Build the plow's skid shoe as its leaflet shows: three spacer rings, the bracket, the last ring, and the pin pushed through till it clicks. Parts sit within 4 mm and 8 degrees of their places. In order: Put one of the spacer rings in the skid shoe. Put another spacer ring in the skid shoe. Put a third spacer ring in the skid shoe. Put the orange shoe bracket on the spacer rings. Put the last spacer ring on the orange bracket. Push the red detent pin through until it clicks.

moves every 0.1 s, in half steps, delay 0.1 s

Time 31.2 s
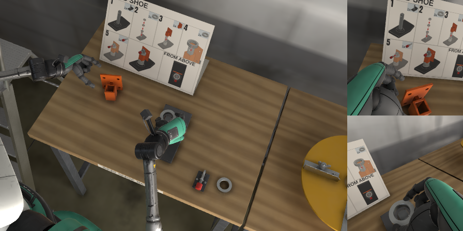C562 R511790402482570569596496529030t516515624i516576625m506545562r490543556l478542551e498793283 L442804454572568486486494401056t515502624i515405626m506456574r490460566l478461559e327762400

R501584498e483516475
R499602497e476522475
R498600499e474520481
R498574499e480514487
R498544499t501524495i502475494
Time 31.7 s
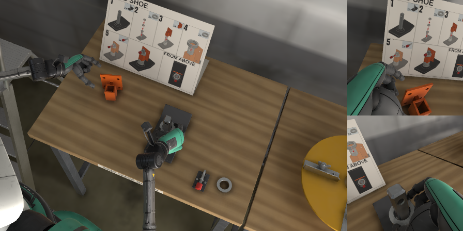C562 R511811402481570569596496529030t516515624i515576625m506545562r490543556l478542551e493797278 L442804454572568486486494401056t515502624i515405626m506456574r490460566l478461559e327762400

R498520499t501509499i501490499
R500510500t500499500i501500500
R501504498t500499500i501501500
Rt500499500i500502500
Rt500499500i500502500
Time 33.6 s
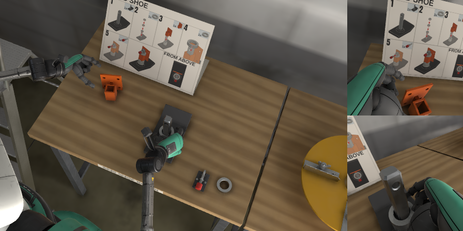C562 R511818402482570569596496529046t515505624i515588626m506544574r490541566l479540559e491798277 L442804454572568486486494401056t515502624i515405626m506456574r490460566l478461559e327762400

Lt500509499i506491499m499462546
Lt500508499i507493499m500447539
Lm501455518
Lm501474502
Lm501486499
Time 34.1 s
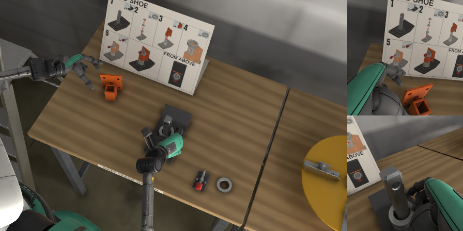C562 R511818402482570569596496529046t515505624i515588626m506544574r490541566l478539560e491798277 L442804454572568486486494401095t515512623i523396625m506407626r490460566l478461559e327762400

hold
hold
hold
hold
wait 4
R507490478t500497500i500504500 L512528496t500497501i500501500m500503500
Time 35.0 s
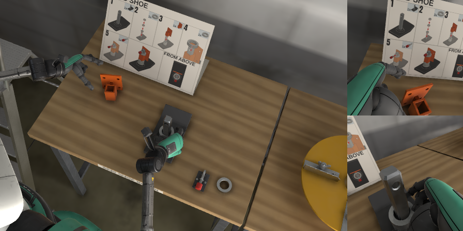C562 R511818402482570569596496529046t515505624i515588626m506544574r490541566l478539560e491798277 L442804454572568486486494401096t515512623i524396625m506394625r490460566l478461559e327762400

R517480456500502500500 L526554493498498499500t500492501i500503500
R535476435500506500500 L537566491t500487501i500507500m500508500
R548480422499510502500e522472429 L538558493t500486500i500508499m500512500
R562488419499512502500e522466426 L537550495t500487500m500513500
R570496421501514503500e517466430 L531540496t500486500i500508499m500512500
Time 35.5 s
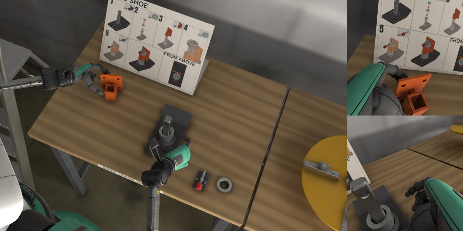C562 R519813388485570570597497524050t515502624i515592626m506544574r490541566l478539560e495795265 L450817452572568486487493401076t515497624i524407626m506405625r490460566l478461559e334770400

R574506426501514503500e512468437 L521528497t500485500i500511500m500512500
R576510430499516502500e510470444 L513516499t500486500i500513500m500512500
R579510429499516502500 Lt500501500i500512500m500512500
R579510429499516502500 Lt501500500i500499500m500499500
R578512431500516500500 Lt501484498i499504500m500504499r500500499l500500499
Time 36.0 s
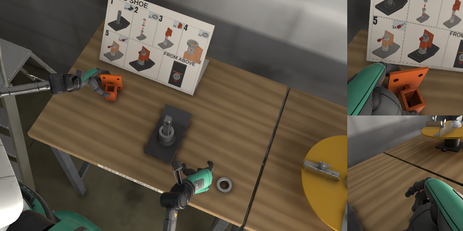C562 R539815368493570571599499511051t515502624i515592626m506544574r490541566l478539560e498786249 L454822452572568486487493401054t515489624i524420626m507420626r490460566l478461559e339774399

R578512431500516500500e502470461 Lt502468494i499510499m499510497r500500497l501500498
R579514429501516503500 L500500500t503460490i499517498m499516496l501499497
R576516437501514503500 Lt503463490i499517497r500500497
R557530463500512500500 Lt504462489i499519497m500519495r500500497l501499498
R534536491500510500500 Ll500500498
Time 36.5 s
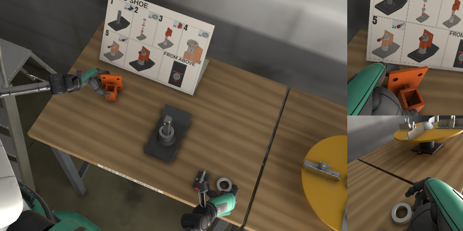C562 R559819351501569572600500498051t515502624i515592626m506544574r490541566l478539560e498779240 L454822451572568486487494401051t515485624i524419625m506419625r490460562l479460556e339774399

R514528504 Lr500500497l500500498
Lt503462489l500500498
Lr500499497l500499498
hold
R500500500 L502496501
L504476498r500499498l500499498
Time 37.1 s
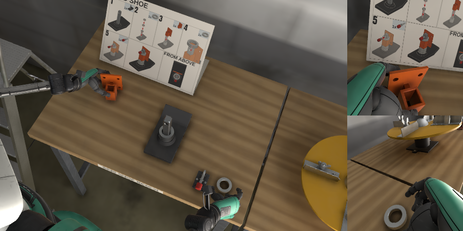C562 R562823351504569572600500495051t515502624i515592626m506544574r490541566l478539560e497782242 L454822452572568486487493401051t515485625i524419625m507419625r490459558l478459553e339774399

L509450494501502498500
L527420477502508497500
L540406459501514498500t506462489r499498499
L555410445500516500500e522474521
L561418439502518501500e532480521
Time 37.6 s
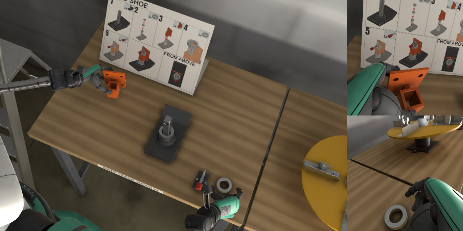C562 R562824352504569572600500494051t515502624i515592626m506544574r490541566l478539560e497782242 L459810447572568483482493402051t513485624i524419625m506419625r490458556l478458551e340771401

L565424437503518499500e540486516
L565424437501516498500e545488515
L565424437501516498500e550486515
L563426436501518498500e555484514
L563422439501518498500e558482514
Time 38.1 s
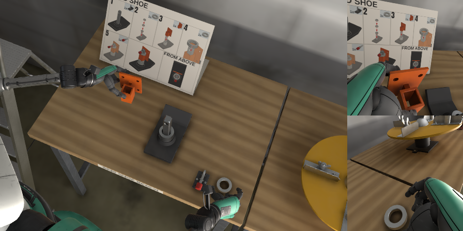C562 R562824351504569572600500494051t515502624i515592626m506544574r490541566l478539560e497782242 L475791431568568473468494405051t513485624i524419625m506419625r489457556l478458551e350767406

L562426440501516498500t507462489i498519497e562480511
L558446447500512500500e559486505
L549462458501510498500e551488502
L527480477
L508492491
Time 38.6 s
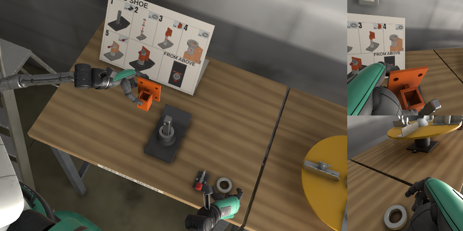C562 R562823351504569572600500494051t515502624i515592626m506544574r490541566l478539560e497782242 L491776416564568464456494410051t515485625i523419626m506419625r489457556l478458551e365763408

hold
hold
hold
L497496501500500500500
L509494494
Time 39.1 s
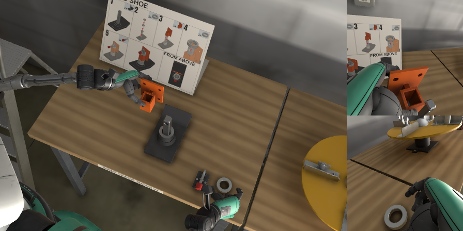C562 R562824351504569572600500494051t515502624i515592626m506544574r490541566l478539560e497782242 L492776415564568464455495411051t515485625i523419626m506419625r489457556l478458551e367763408

L529492485
L548492474
L561494468499498497500
L561498468
L551500473
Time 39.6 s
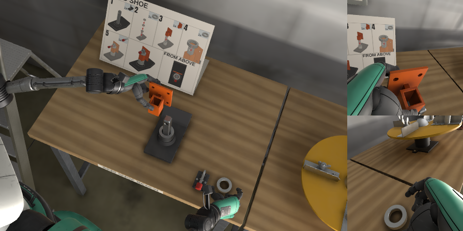C562 R562824351504569572600500494051t515502624i515592626m506544574r490541566l478539560e497782242 L501775411564568464456494411051t515485625i523419626m506419625r489457556l478458551e376763406

L534504481500498500500e535496489
L516506489e519498493
L505508496e507502497
L499512497e499506497
L498514499e497508498
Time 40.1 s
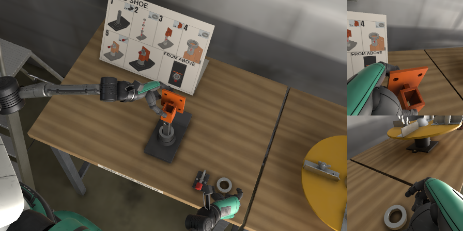C562 R562824351504569572600500494051t515502624i515592626m506544574r490541566l478539560e497782242 L510778406564567464456494410051t515485625i523419626m506419625r489457556l478458551e384764403

L498516499e497508498
L498524499e497512498
L497532501e496514495
L497546501e494520491
L498558499t504462489e495524490
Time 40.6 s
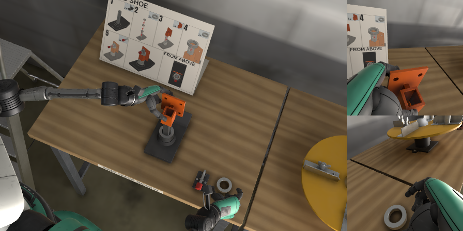C562 R562824351504569572600500494051t515502624i515592626m506544574r490541566l478539560e497782242 L510785406564567464456493410051t515485625i523419626m506419625r489457556l478458551e383767402

L498568499e493528488
L498570499e494528487
L498558499e496524488
L498538499e498516492
L500520500t502480496i500510499m500510498e499508494
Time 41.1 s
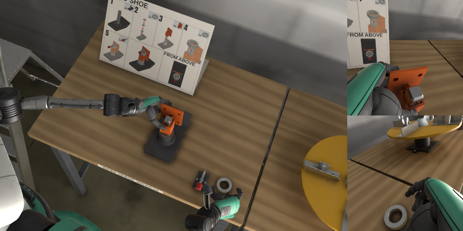C562 R562824351504569572600500494051t515502624i515592626m506544574r490541566l478539560e497782242 L510802406564567464456494410051t515485624i523419626m506419625r489457556l478458551e382773399

L500510500t501500500i500501500m500501500
L498504499t500501500i500499500m500499500
L498502499t501501500i500498500m500498500
Lt501501500i500498500m500498500
Lt500502500i500497500m500498500
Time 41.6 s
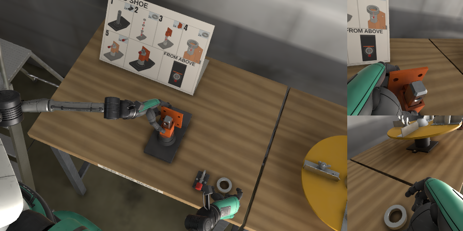C562 R562824351504569572600500495051t515502624i515592626m506544574r490541566l478539560e497782242 L510805406565567464456494410056t514488624i523417626m506417625r489457556l478458551e382774398

Lt500510500i500492500m500492500r500502504l500501503
Lt500511500i500489500m500489500r500501504
Lt501508500i500493500m500493500r500502507l501502506
Li500499500m500499500r500500504l501501504
Lr500500503l500500503
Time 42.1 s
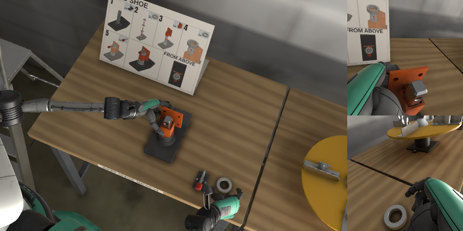C562 R562824351504569572600500494051t515502624i515592626m506544574r490541566l478539560e497782242 L510805406565567464456494410077t515499625i523406626m506407625r490459562l478460556e382774398

R502508508t500499500 L491490503t500499500r500500502l500500502
R502524523498500499500 L476472511t500499500r500500502
R502534530 L455456521500496500500
R502532527e499520531 L434446529500488500500r500500501l501500501
R501524517t500506500i500495500 L416448531500480500500r500501501
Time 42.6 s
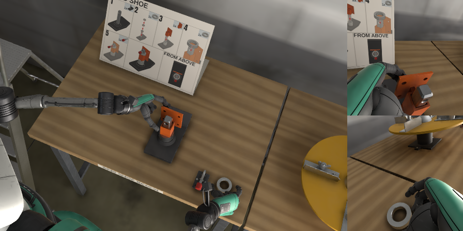C562 R562829356504570572600500495051t515502624i515592626m506544574r490541566l478539560e496786246 L504799409566567466459494409075t515498625i523408626m506408626r490459565l478461558e378773400

R499516509t500511500i500490500 L406458532502472501500e423494517
R498510503t500512500i500489500 L403470532502468501500r500501501e424494511
R500504500t500511500i500489500 L401478531502466501500e424496503
Rt499501500i499497500 L400484533502464501500e426496497
Rt500512498i501487498m500500498r500500499l500500499 L400490533502464501500e427494496
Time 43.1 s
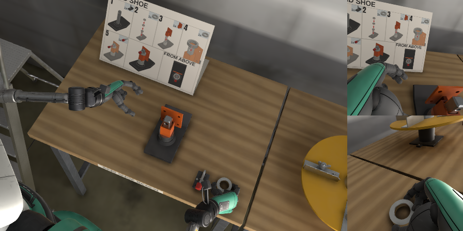C562 R563832358504570572600500495032t516514625i516580626m506544574r490541566l478539560e496788250 L479790418572568485484495401075t515498625i523408626m506408626r490460566l479461559e358772404

Rt501526494i502474494m500500497r500500497l501500497 L400492533502466501500
Rt502536490i504465489m500500497 L398492532501466503500
Rt502534491m500500497r500500497l501501497 L398494532502464504500
Rt502537489i504463488m500500497r500500497l501501497 L400492533502464504500
Rm500500497 L399492535501464503500e437474490
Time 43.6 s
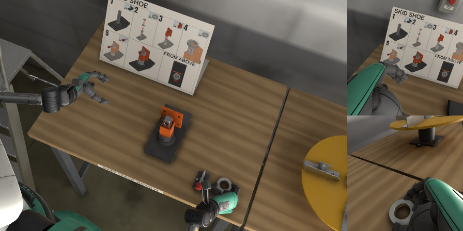C562 R562832358504570572600500494029t516517624i516578625m506544570r490541562l479539556e496788250 L453788428572569510516497401075t515498625i523408626m506408626r490460566l479461559e340770402

Rm500500497r500500497l500500498 L399492535501464503500e440468490
L400494533501464503500e442468486
Rt503535489i505465489m500500497r500501497l500500498 L402492534501466503500e446466484
Rt503533490i505467490m500500497l500501498 L402492534501464503500e449466484
Rt502532491i504468491m500500497 L402494534501464503500e454464482
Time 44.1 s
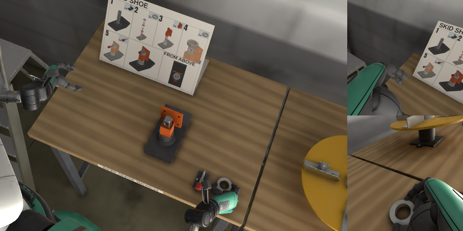C562 R562832358504570572600500495029t516517624i515577625m506544566r490541558l479540553e496788250 L427786438565570531545498411075t515498625i523408626m506408626r490460566l479461559e324762398

Rt501531492m500501498r499501498l500501499 L410492532502468504500
Rl500501499 L425494528501474503500
Rt502530492i504469492m500501499r500501499 L449496517501482503500
Rt502529493i504470493r500501499 L477498506499490502500
Rt502528493i504471493
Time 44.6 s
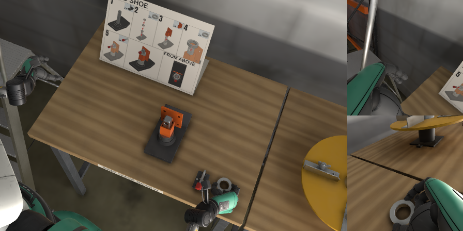C562 R562832358504570572600499495029t516517624i514577625m506545563r490542556l478541551e496788250 L407785445554570546564500424075t515498625i523408626m506408626r490460566l479461559e314753394

Rt501528493
Rt501527493i503473493 L502500501
hold
Rt501528493i503472493
Rt502530492i504470492 L502500501
Rt502531492i504469492
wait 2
R499478502
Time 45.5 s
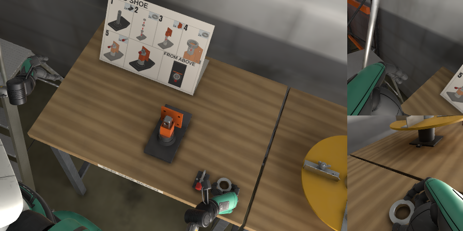C562 R562832357504570572600500494030t516517624i516577625m506545563r490543556l478541551e496788249 L407785445554571546565500424075t515498625i523408626m506408626r490460566l479461559e314754394

R492454505
R473426516
R450418525e508488495 L500500500
R433416533e507496504
R426422538e505506515
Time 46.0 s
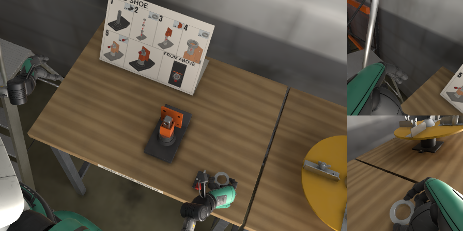C562 R557820360504570571600500494029t515517624i515578625m506545563r490543556l478541551e498786248 L408785445554571546565500424075t515498625i523408626m506408626r490460566l479461559e314754394

R422426540500500500500e503512525
R423426541500502500500e503514535
R422426543e504516545
R421428542e504518553
R419430541502500501500e503518562
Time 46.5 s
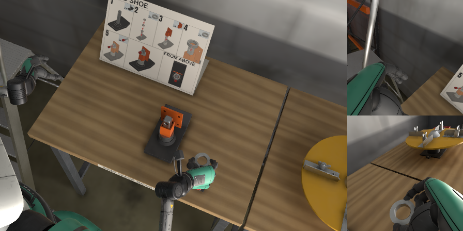C562 R538801370505570571600500493029t515517624i515578625m506545563r490543556l478541551e498788255 L408785445554571546565500424075t515498625i523408626m506408626r490460566l479461559e314754394

R416436541e499520571
R411452545e492522578
R411468550500500500500e485522583
R429484552e482516576
R454494549e485510564
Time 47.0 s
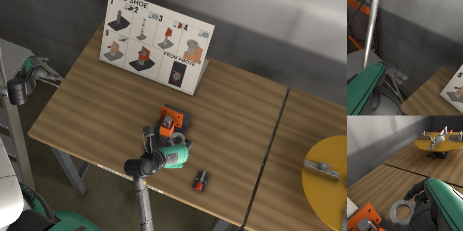C562 R516787381506570572600500492029t515517624i515578625m506545563r490543556l478541551e497794274 L408785445554571546565500424075t515498625i523408626m506408626r490460566l479461559e314754394

R480498530500500500500
R493500510
hold
hold
R501496520t504530492
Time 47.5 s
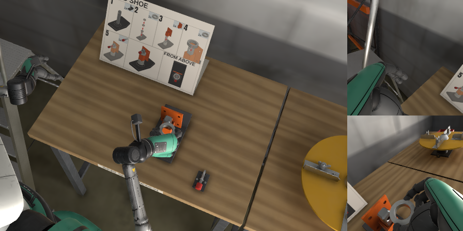C562 R509786388506570571600500492029t515517624i515578625m506545563r490543556l478541551e495795283 L408785445554571546565499424075t515498625i523408626m506408626r490460566l479461559e314754394

R503494543
R503496554
R501502553501502503500
R502504542
R502508527
